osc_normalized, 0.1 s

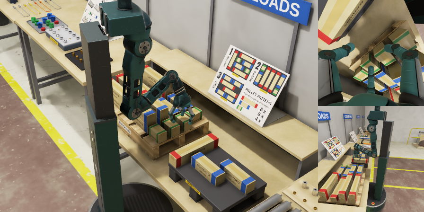R 304 -6 242, 0 -1 -100, -55 84 -1, 79, tips 0 -53 153, 39 23 152, -39 23 152. Base. Camera -377 -1626 1520, 27 78 -56, 94 -33 -1

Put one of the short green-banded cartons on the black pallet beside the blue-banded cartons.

[-0.018, 0.123, 0.029, 0.005, -0.002, 0.072, -0.06, 0.000, 0.000, 0.000, 0.000, 0.000, 0.000, 0.000, 0.000, 0.000, 0.000, 0.000, 0.000]
